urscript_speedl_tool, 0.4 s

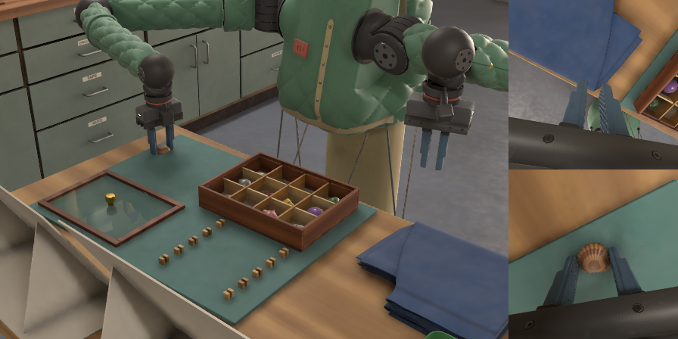R -240 801 1601, 0 100 0, 80 0 61, 38. L 328 591 1124, 0 100 0, -92 0 40, 16. Base. Camera 822, 0 48 88, 100 0 0

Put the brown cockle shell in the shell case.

speedl(in_tool([-0.082, 0.028, -0.127, -0.01, 0.00, 0.42]), a=5) # right
rq_move(176) # right
speedl(in_tool([0.000, 0.000, 0.000, 0.00, 0.00, 0.00]), a=5) # left
rq_move(218) # left
set_base([0.000, 0.000, 0.000])
